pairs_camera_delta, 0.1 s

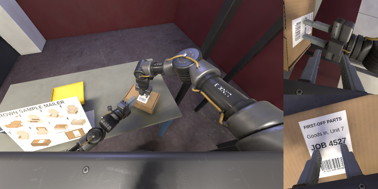R 18 6 806, 4 49 87, 90 36 -25, 35. L -51 36 676, 60 -55 58, 7 -68 -73, 34. Base. Head 0 56. Camera 764, 0 -56 -83

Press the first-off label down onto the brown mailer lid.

R: position x=-10 y=+13 z=-16 rotation rx=-2.5 ry=-1.1 rz=+0.7 | L: position x=+0 y=+0 z=+0 rotation rx=-0.1 ry=+0.0 rz=-0.1 | base forward=+0 left=+0 turn_left=+0.0
